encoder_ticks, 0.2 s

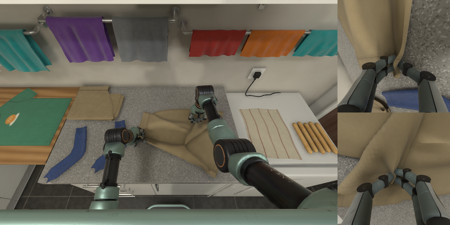R joints 36 -8 47 -6 -83 -76, 595 -160 171, 1 0 -100, 14 99 1, 0, tips 0 -8 144, 12 8 144, -12 6 147. L joints -5 -7 99 7 -66 -29, 497 150 174, 46 -21 -86, -78 37 -50, 0, tips 0 15 144, 12 -2 146, -12 -3 146. Torso joints 917. Base. Head 0 54. Camera 126 0 909, 58 0 -81, 0 -100 0
2462,1958,2586,1978,1098,1179,0,0,-8,144,12,8,144,-12,6,147,1990,1967,3171,2126,1292,1721,0,0,15,144,12,-2,146,-12,-3,146,917,0,0,2048,2047,2667

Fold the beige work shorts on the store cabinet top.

2463,1959,2581,1977,1100,1180,0,0,20,127,12,-11,135,-12,-19,133,1991,1967,3169,2126,1292,1722,0,0,-12,129,12,21,133,-12,19,132,917,0,0,2048,2047,2667
